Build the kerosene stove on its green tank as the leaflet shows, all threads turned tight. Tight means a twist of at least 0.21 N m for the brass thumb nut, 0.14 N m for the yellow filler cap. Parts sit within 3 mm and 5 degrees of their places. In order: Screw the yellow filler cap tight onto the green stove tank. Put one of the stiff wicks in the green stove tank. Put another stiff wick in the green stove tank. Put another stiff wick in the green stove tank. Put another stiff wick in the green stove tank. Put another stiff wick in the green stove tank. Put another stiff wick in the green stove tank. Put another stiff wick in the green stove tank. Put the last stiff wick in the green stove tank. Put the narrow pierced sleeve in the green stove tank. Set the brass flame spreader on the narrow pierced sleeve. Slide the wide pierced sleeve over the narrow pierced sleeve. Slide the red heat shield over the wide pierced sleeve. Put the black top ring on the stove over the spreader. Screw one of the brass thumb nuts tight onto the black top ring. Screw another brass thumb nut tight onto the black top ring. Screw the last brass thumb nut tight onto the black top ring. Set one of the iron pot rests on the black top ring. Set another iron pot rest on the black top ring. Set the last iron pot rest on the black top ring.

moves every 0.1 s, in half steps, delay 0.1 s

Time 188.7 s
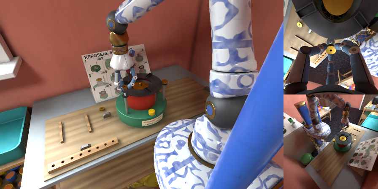C536 R479590387499600499558500419022t500482646i516510646m483510646e545490354

R500530500
R500528500
R500524500
R500514500
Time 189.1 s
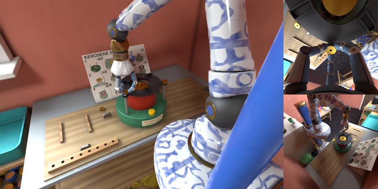C536 R479596387499600499558499419022t500482646i516510646m483510646e544492358

hold
R500504500
hold
R500504500500508500500
R500504500500544500500
